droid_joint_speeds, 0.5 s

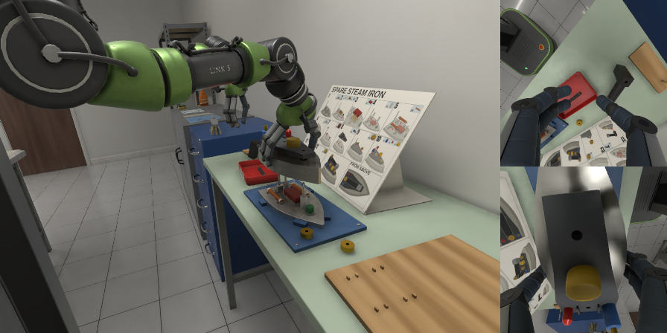R joints -21 4 90 -2 -51 -151, 532 -7 140, -1 30 -95, -100 1 1, 100, tips 0 -58 146, 12 59 147, -12 60 147. L joints 8 0 102 -20 -67 -147, 513 318 175, 0 0 -100, 78 62 0, 36, tips 0 27 145, 12 -26 146, -12 -26 147. Torso joints 820. Base. Camera 235 -558 344, 31 89 -35, 93 -35 -8

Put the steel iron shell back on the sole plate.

[0.00, 0.01, -0.07, 0.00, 0.07, 0.00, 0.32, 0.000, 0.000, 0.000, 0.000, 0.000, 0.000, 0.000, 0.000, 0.000, 0.00, 0.00, 0.00, 0.00, 0.00, 0.00, 0.71, 0.000, 0.000, 0.000, 0.000, 0.000, 0.000, 0.000, 0.000, 0.000, 0.000, 0.000, 0.000, 0.000]
